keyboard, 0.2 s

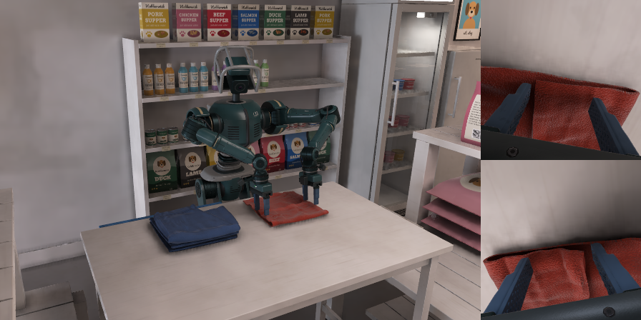R 98 787 1643, 6 99 -11, -45 12 89, 69. L 322 786 1751, 7 99 -12, 45 -14 -88, 69. Base. Camera 1723, 0 33 95, 100 -1 0

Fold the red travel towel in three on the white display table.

R> a8 w15 i1 j1 x6 L> a8 r1 w14 i1 x7
